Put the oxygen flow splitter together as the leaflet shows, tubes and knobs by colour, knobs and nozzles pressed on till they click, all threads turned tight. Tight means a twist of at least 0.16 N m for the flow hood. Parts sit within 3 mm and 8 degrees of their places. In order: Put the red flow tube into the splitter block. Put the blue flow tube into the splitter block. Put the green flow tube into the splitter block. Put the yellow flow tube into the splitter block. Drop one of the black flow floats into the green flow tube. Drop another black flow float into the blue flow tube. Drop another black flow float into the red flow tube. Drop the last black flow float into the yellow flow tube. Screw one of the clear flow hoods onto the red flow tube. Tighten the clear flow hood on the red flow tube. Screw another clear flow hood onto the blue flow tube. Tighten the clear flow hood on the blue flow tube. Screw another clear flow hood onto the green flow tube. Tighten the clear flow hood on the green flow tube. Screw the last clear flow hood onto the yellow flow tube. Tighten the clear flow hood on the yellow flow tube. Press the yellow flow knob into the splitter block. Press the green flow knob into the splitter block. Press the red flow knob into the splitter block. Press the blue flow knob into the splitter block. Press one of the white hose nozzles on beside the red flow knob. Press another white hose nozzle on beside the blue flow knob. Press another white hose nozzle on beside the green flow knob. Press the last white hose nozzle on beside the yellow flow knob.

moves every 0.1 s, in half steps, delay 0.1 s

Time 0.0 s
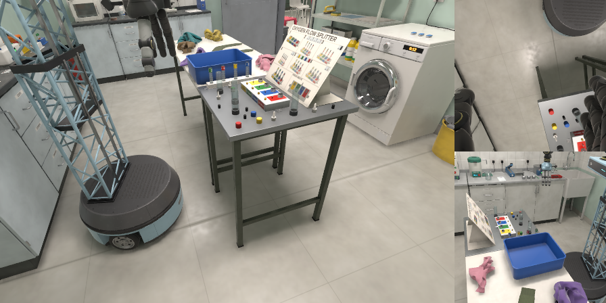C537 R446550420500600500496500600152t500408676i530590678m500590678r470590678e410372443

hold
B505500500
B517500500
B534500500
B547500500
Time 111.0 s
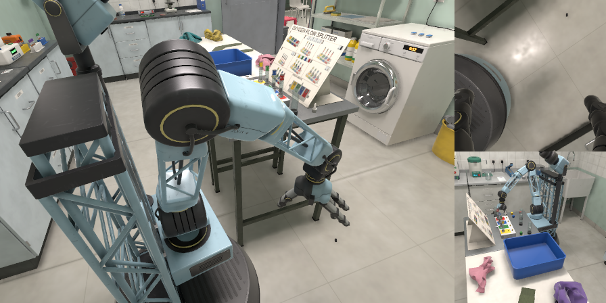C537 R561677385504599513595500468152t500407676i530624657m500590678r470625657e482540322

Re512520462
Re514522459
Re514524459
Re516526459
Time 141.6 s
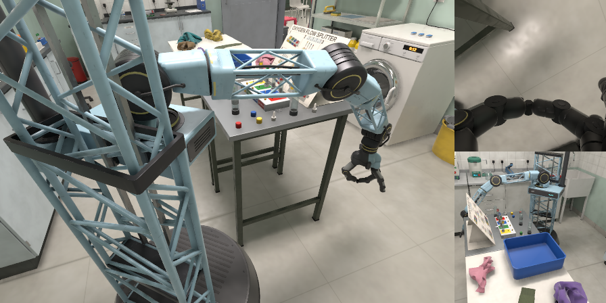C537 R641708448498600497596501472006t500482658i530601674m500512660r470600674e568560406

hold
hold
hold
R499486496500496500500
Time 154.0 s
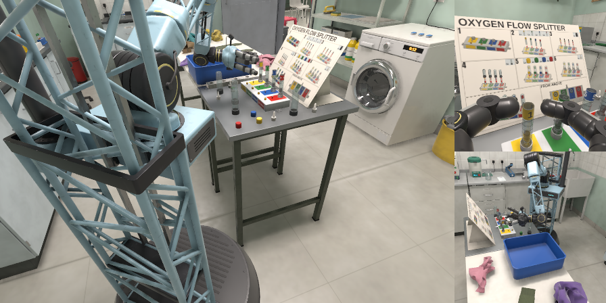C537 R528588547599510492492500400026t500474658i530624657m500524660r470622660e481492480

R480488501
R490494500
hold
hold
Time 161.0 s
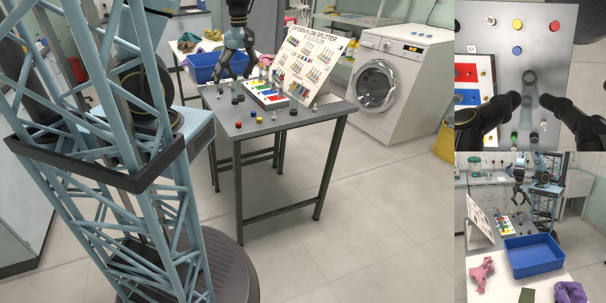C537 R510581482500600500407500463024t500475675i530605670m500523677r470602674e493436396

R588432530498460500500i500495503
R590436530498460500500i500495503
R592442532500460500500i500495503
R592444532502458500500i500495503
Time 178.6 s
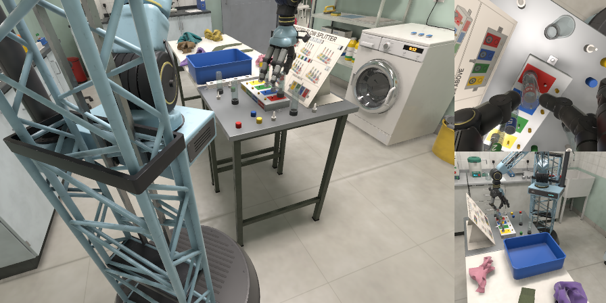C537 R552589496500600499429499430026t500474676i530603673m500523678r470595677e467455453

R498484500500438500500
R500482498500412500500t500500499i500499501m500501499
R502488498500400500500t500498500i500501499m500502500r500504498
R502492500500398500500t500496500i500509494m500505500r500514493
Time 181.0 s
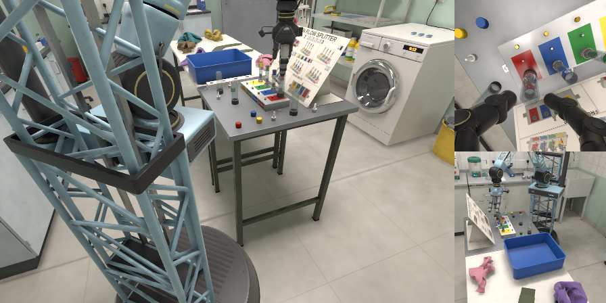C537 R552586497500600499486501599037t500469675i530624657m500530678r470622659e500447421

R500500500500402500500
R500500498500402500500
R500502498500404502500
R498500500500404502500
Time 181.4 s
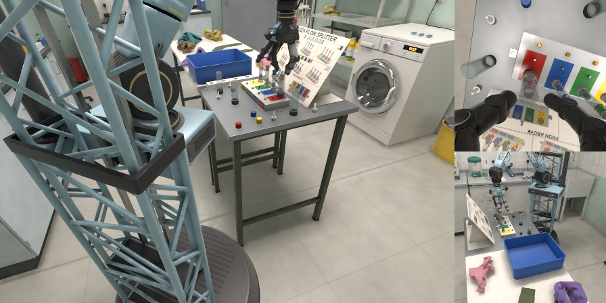C537 R552586497500600499426500567037t500469675i530624657m500530678r470622659e505448417

R500500500500402500500
R500500500500402500500
R500502500500402500500
R500504500500402500500
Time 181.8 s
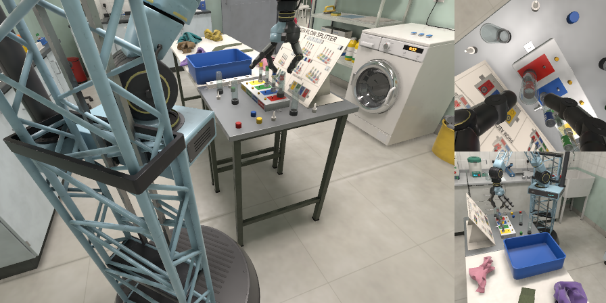C537 R552586497500600499401500512037t500469675i530624657m500530678r470622659e511450412

R500508498500400500500
R500510498500400502500
R502512500500400502500t500502500m500498500r500502498
R502512500500404500500t500504500m500495500e544526473
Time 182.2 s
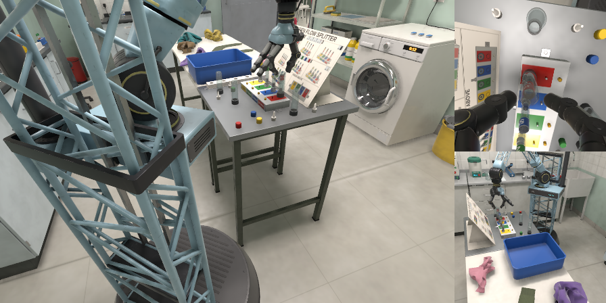C537 R552588496500600499417499444037t500469675i530624657m500530678r470622659e519453407

R500508500502422500500e537522478
R500506500500458500500t500504500m500495500e520512487
Rt500504500m500495500
R498502500500500500500t500499500m500500501
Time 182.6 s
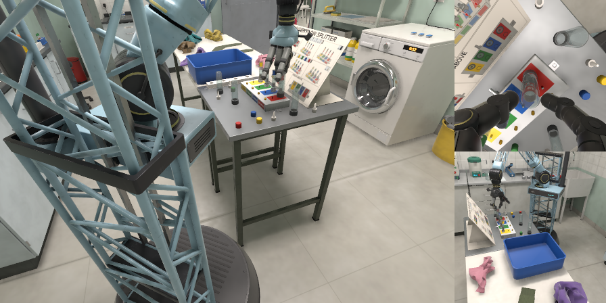C537 R552589497500600499450499414028t500473675i530624657m500524678r470621660e524456404

Rt500503499i500498502m500494498r500502498
Rt500509497i500493506m500485494r500499501
Rt500514495m500479491r500495504
R498500500500502500500t500514495i500492506m500479491r500492506
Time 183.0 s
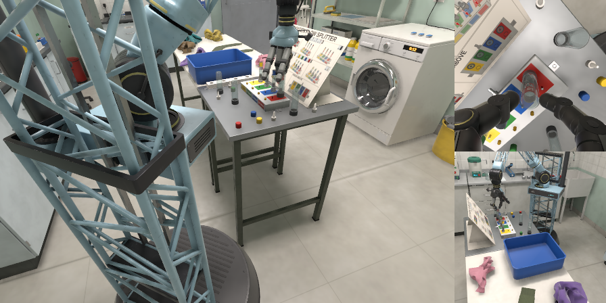C537 R552590497500600500449500414025t500474675i530621661m500522677r470620661e524456404

R498500500500528500500t500516494i500492506m500475490r500492506
R500500500500562500500t500517494i500492506m500474489r500492506
R498498500500588500500i500492505r500492505
R500498500500598500500i500492505r500494504
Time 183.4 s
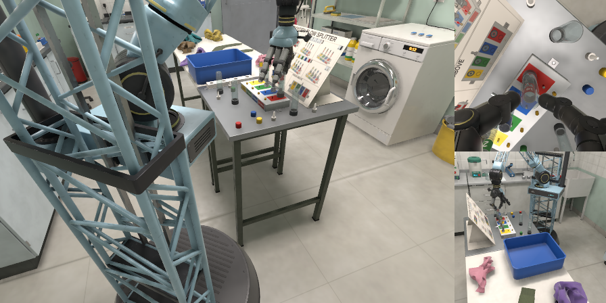C537 R552590497500600500427500431024t500474675i530611668m500521677r470611668e520454407

R500500500500602500500t500518494i500492505r500497502
R500500500500602500500i500492505r500496502
R500498500500602500500i500493504r500498501
R498498500500600500500
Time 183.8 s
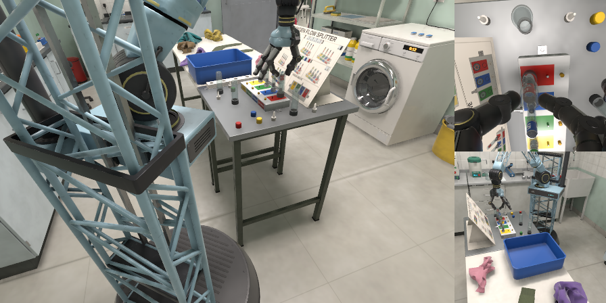C537 R552590497500600500400500496024t500474675i530602673m500521677r470604672e513451413

R498500500500600500500r500497501
R498500500498602500500
R498500500498602500500
R498500500500602500500i500499500m500475490r500495502
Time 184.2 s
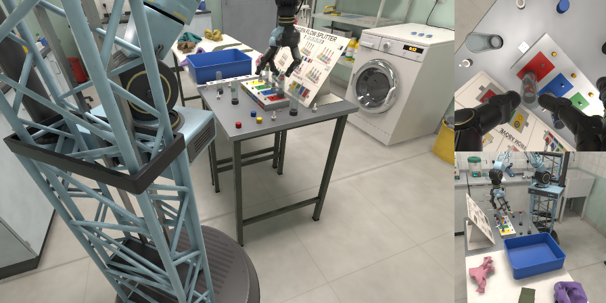C537 R552590497500600500423500563024t500474675i530599675m500521677r470601674e506449418

R498498498500602500500
R498500498500602500500i500498500r500495502
R498500500500600500500i500497501m500474489
R496500501500600500500
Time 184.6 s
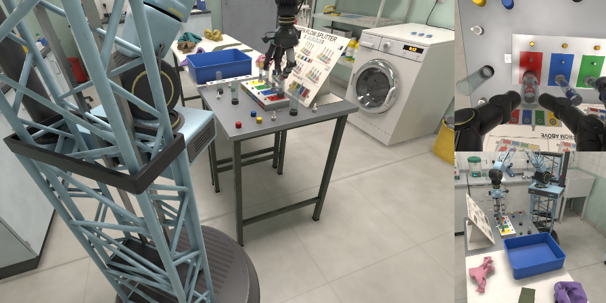C537 R552590497500600500493500600024t500475675i530596675m500522677r470595676e500448423

R498500500500602500500
R498500500500602500500
R496500501500602500500
R496500501498600500500
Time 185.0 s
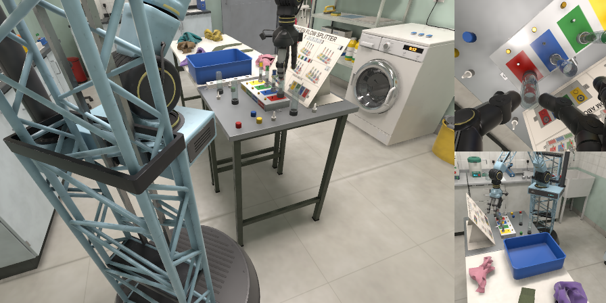C537 R552590497500600500553500585024t500475675i530595676m500522677r470595676e494448428

R496500501498600500500
R498500500500602500500
R498500500500602500500
R498500500500602500500
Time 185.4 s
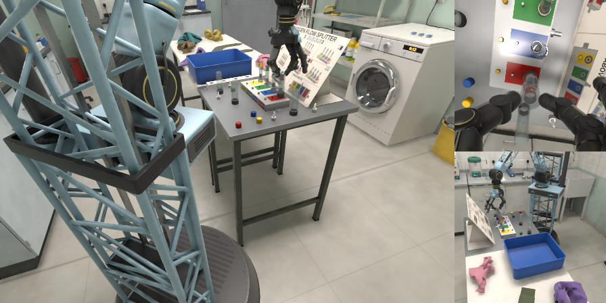C537 R552590496500600500596500528024t500475675i530595676m500522677r470595676e488448433

R498500500500600500500
R496500501500600500500
R498500500500602500500
R498500500498602500500
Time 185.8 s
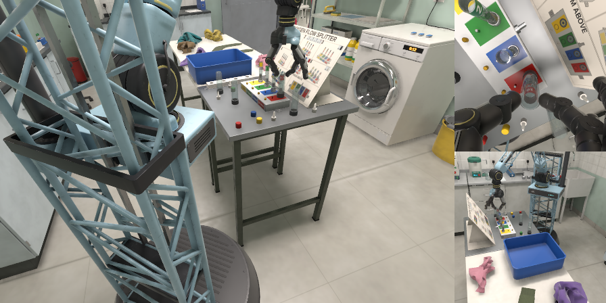C537 R552590496500600500591500458024t500475675i530595676m500522677r470595676e482449439

R498500500498602500500
R498500502500600500500
R498500500500594500500
R498500500500582500500
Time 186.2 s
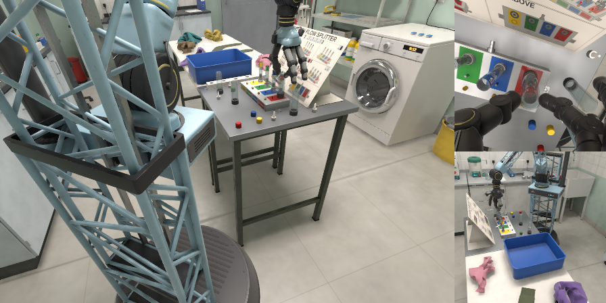C537 R552590496500600500540500408024t500475675i530595676m500522677r470595676e476451445

R498500500500560500500
R498500500500542500500
R498500500500534500500
R498500500500532500500
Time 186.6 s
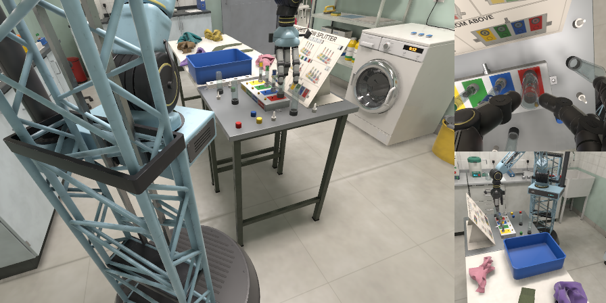C537 R552590496500600500501500400024t500475675i530595676m500522677r470595676e473452448

R498500500500532500500
R500500500500528500500e495502505
R500500500500522500500
R500500500500498500500
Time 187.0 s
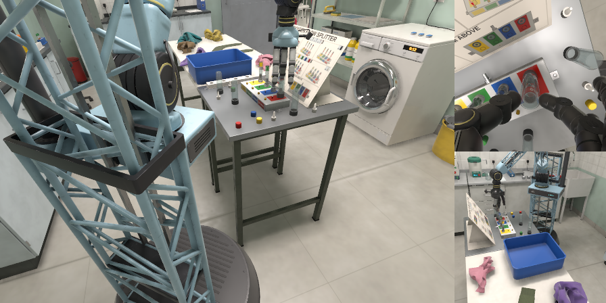C537 R552590496500600500481500402024t500475675i530595676m500522677r470595676e472453449

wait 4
R500498500t500515494m500477491
Rt500506498m500490497
Rt500499500m500500501
Rm500501500
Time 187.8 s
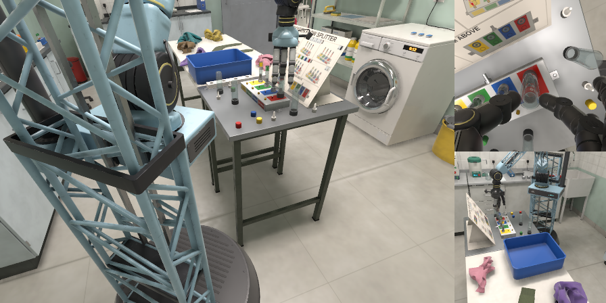C537 R552590496500600499484499401028t500473675i530595676m500524678r470595676e472453448

Rt500499500
R500498500m500500499
R500486500t500498500m500501500
R500470498500496500500t500494500i500507497m500506500r500507497
R503444491500480500500t500493500i500516491m500508500r500518490
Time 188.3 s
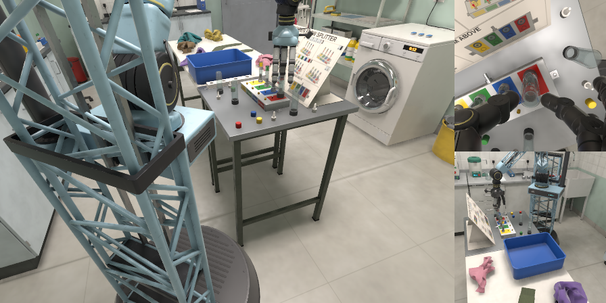C537 R552587496500600500484500401032t500471675i530596676m500526678r470596675e471451447

R506430485500458500500t500495500i500517490m500506500r500520488
R508438476500434500500i500516490m500502500r500518488
R510458472500416500500i500514490r500513491
R511478470500408500500i500511491r500509493
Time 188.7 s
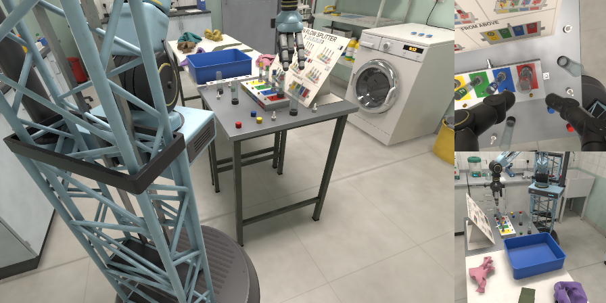C537 R553576492500600500526500403042t500466675i530617664m500532678r470619662e472445437

R513488469500408500500i500507494r500505496
R511496468498408500500i500504496
R511502470498410500500r500502499
R511504470500410502500
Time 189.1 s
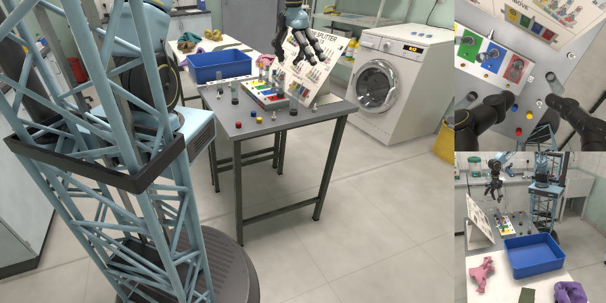C537 R556574485500600499584500446042t500466675i530624657m500532678r470624657e477442429

R511504470500412502500i500501499
R511506470500412500500i500501500
R510510472500412500500
R510512472500412500500
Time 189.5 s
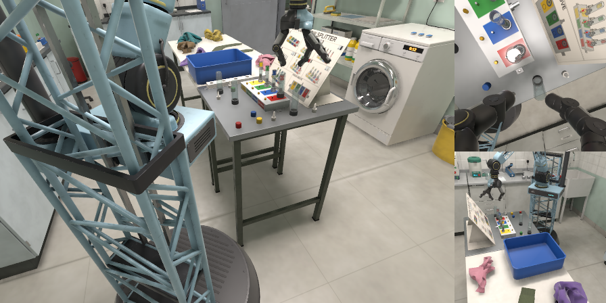C537 R558576480500600500600500499042t500466675i530626656m500532678r470624658e482441423

R509514470500414500500
R509518470500414500500
R509522470500414500500
R511534470500414500500
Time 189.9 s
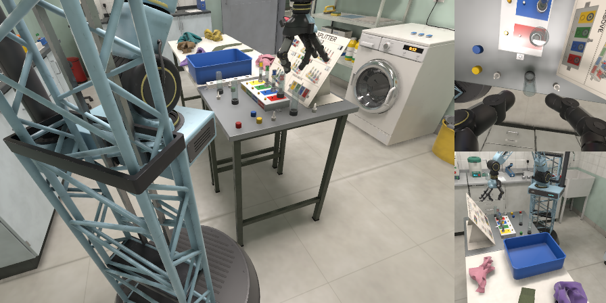C537 R560579474500600500582500557042t500466675i530625657m500532678r470624658e487440418

R510544472500416500500
R507548479500438500500
R504544489500468500500
R499530496500490500500
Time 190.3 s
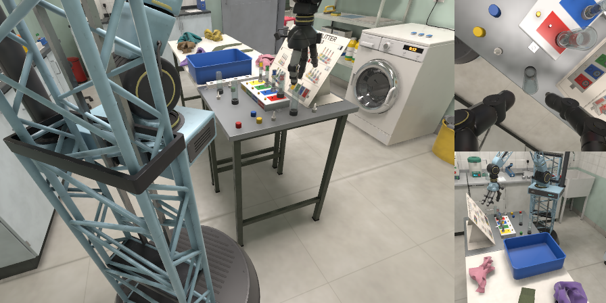C537 R561589470500600500549501587042t500466675i530625657m500532678r470624658e493442417

R500516500
R500504500
R500502500500500500500
R500500500
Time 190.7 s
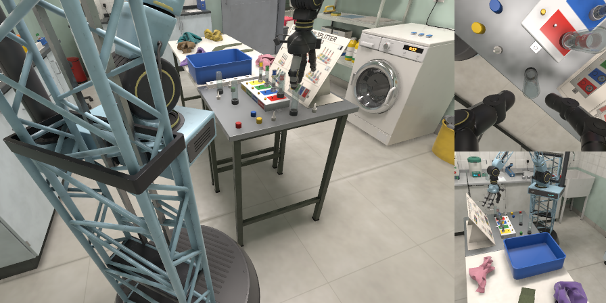C537 R561591470500600500549501587042t500466675i530625657m500532678r470624658e494443418

hold
hold
R502510500
R502522502500498500500
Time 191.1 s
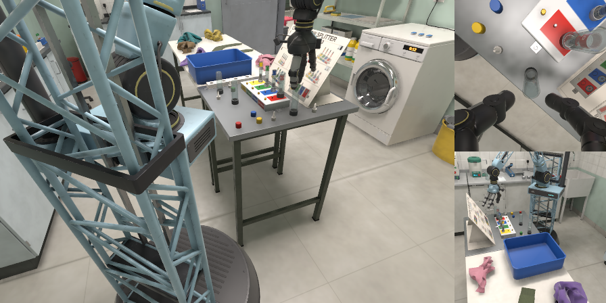C537 R561591470500600500549501587042t500466675i530625657m500532678r470624658e494443418

R502532502
R502534500t500501500m500498500
R502528498t500504500m500495500
R500520500t500508500m500492500
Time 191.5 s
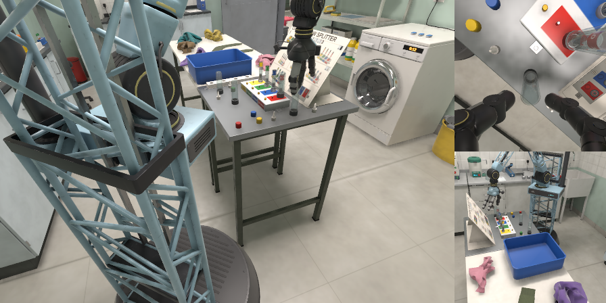C537 R562597470499600499548501588039t500467675i530625657m500530678r470624658e498446421

R500512500t500509500m500495500
Rt500504500m500495500
R500502500t500504500m500496500
Rt500503499i500499501m500492498r500499500
Rt500508497i500495504m500485494r500496503
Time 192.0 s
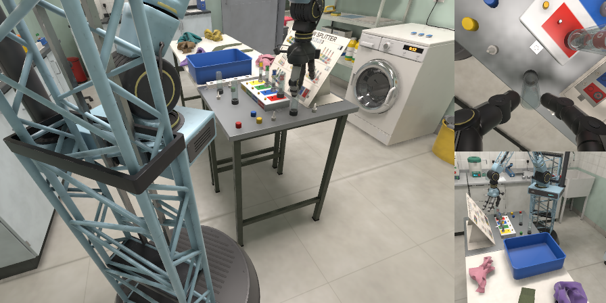C537 R562599470500600500548501588027t500474676i530625657m500524678r470624658e498446421

Rt500513495i500491507m500479491r500493506
Ri500492507m500480492r500493505
R500492500t500513496i500492506m500480493r500494504
R500478500i500492506r500495504
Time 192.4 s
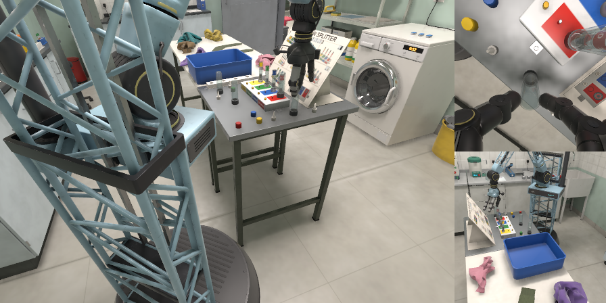C537 R562599470499600500548501588024t500475675i530617664m500522677r470613666e498446421

R503454504500494500500t500513496i500492505r500492505
R506428509500484500500i500492505r500492505
R511410520500466500500i500492505r500495503
R514406534500444500500i500492505m500479492r500495502
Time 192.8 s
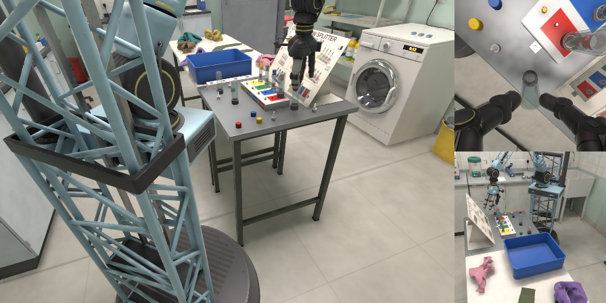C537 R563588471500600500541500591024t500475675i530607670m500523677r470605672e494442416

R516414546500426500500
R515428552500414500500r500496502
R511438553500406500500r500494503
R507446554500402500500
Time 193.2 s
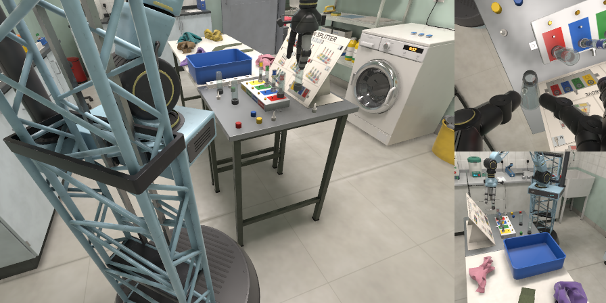C537 R565572481500600500489500599024t500475675i530600675m500523677r470600674e494441413

R500452553500400500500
R496458551500400500500
R492464550500400500500
R488466551500398500500
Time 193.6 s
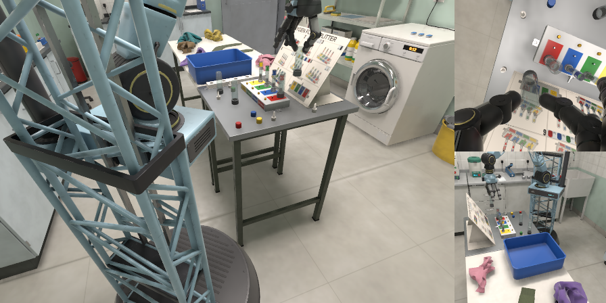C537 R565562491500600500427500568024t500475675i530600675m500523677r470596676e498443412

R481468548500398500500
R477470546500398500500
R471476543500398500500
R468478542500398500500
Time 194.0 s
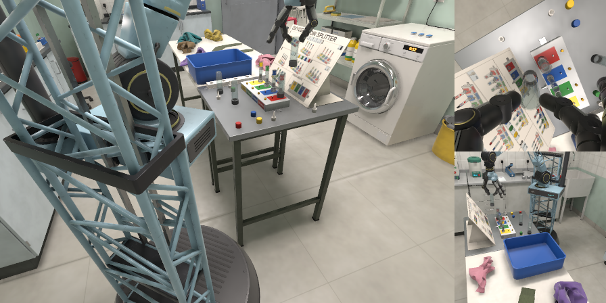C537 R561555502500600499400500493024t500475675i530600675m500523677r470596676e501444412

R462484541502398500500
R458490539502398500500
R457502533500410500500
R461518524500428500500
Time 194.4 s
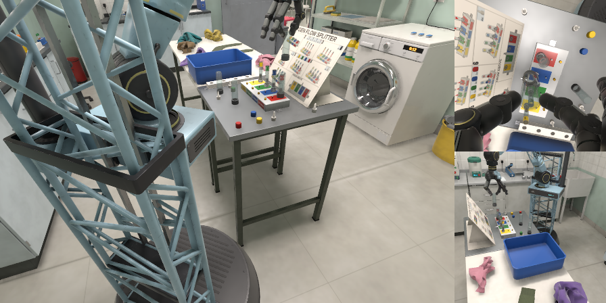C537 R553553510500600500429500430024t500475675i530600675m500523677r470596676e503445412

R466528518500444502500
R474532512502456502500e528514496
R481536509502474502500e532516495
R492538503500488500500e528516498
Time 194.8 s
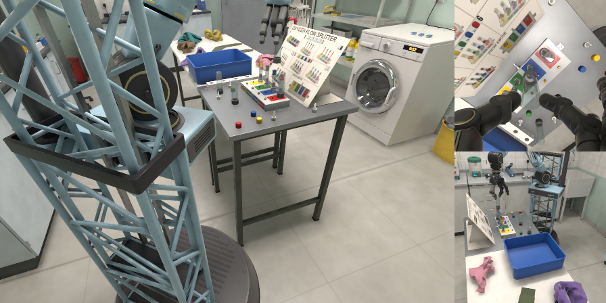C537 R547559513500600500454500411024t500475675i530600675m500523677r470596676e508448412

R498524502e520512499
R498512500e514508496
hold
hold
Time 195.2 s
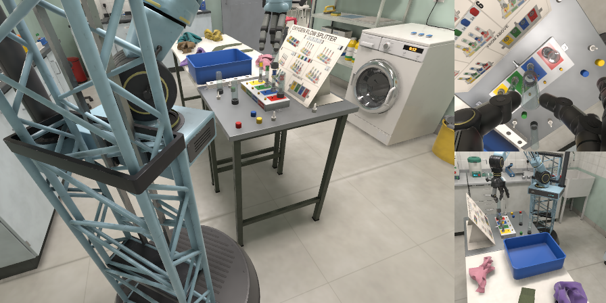C537 R547563513500600500456500410024t500475675i530600675m500523677r470596676e511450412

hold
R498502500
R498508502500500498500e512506500
R498516502e520510499
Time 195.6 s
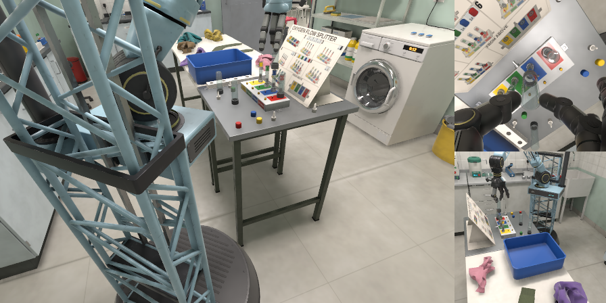C537 R547563513500600500456500410024t500475675i530600675m500523677r470596676e512450412

R500524500e522514498
R500538500e519516505
R500550500e518518511
R500560502e519518515
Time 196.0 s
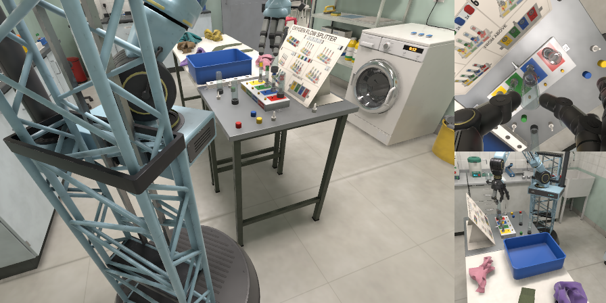C537 R546570513501600500456500410024t500475675i530600675m500523677r470596676e516453413

R500562500e519520517
R500558500e517518516
R500546500e514516512
R498532498
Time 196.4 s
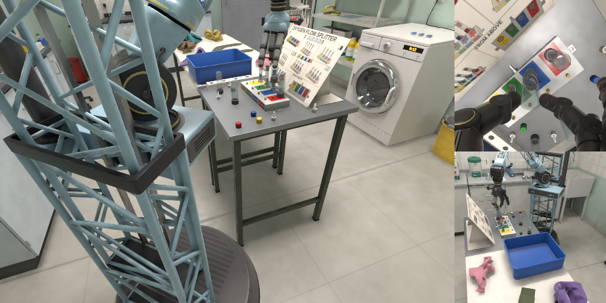C537 R546583513500600500456500410024t500475675i530600675m500523677r470596676e520457416

R498520500
hold
hold
hold
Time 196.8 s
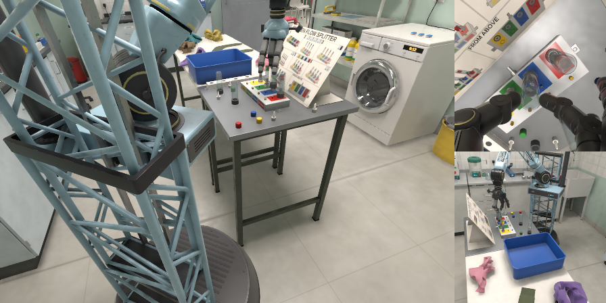C537 R546585513501600500456500410024t500475675i530600675m500523677r470596676e520458416

R500500498
R502504498
R502506498
R500508500
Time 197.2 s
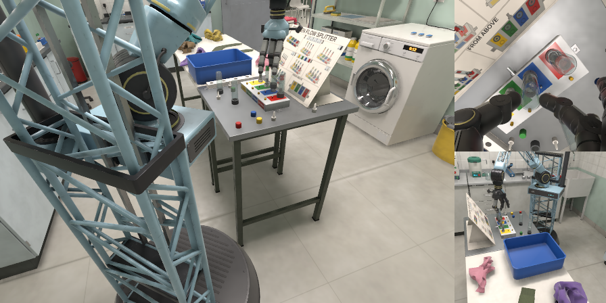C537 R546586513501600500456500410024t500475675i530600675m500523677r470596676e520458416

R500510500
R500510500
R500508500
R500506500
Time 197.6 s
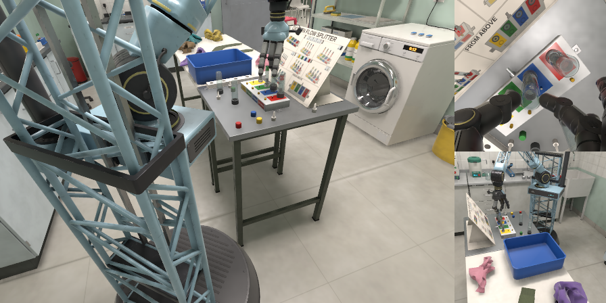C537 R546588513501600500456500410024t500475675i530600675m500523677r470596676e521459417

R500506500
R500506500
R500504500
R500506500
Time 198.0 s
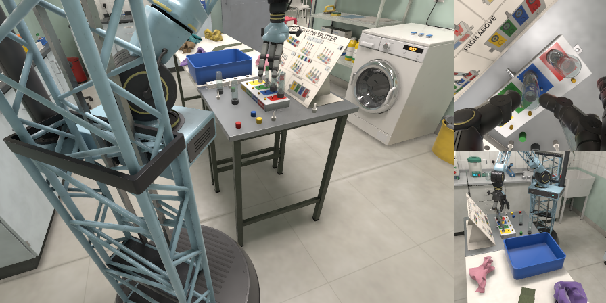C537 R546589513501600500456500410024t500475675i530600675m500523677r470596676e521459417

R500508500
R500500500
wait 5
R500500500500534500500
R500500500500570500500
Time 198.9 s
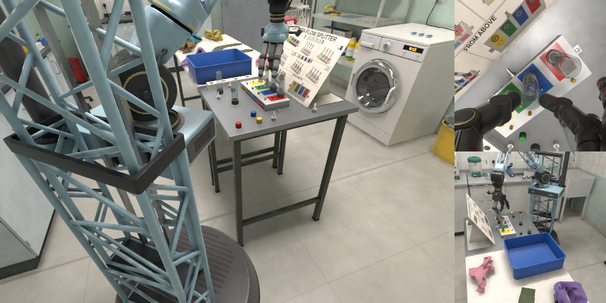C537 R547589513501600500450500414024t500475675i530600675m500522677r470596676e521459418

R500500500500594500500
R500500500500600500500
R500500500500602500500
R500500500500602500500
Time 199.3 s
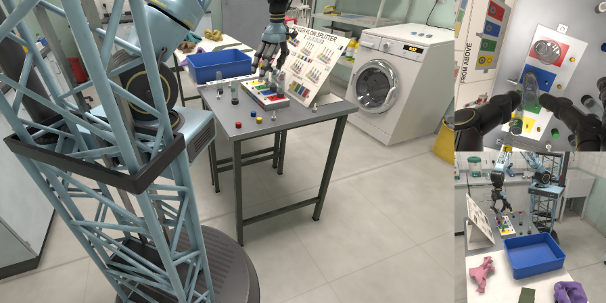C537 R546589513500600500410500457024t500475675i530600675m500522677r470596676e513456423

R500500500500602500500
R500500500500604500500
R500502500500602500500
R500500500500600500500
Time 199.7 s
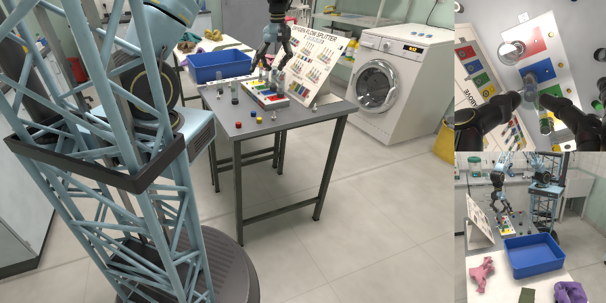C537 R547589513500600500404500529024t500475675i530600675m500522677r470596676e506454427

R500500500500600500500
R500502500500600498500
R500500500500598498500
R500500500500596500500
